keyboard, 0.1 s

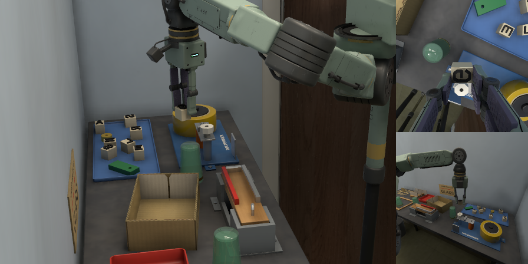R -43 494 1364, 0 100 1, -52 -1 85, 29. Base. Camera 649, -1 38 92, 100 4 0

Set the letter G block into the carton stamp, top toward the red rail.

> d13 s21 q8 x10
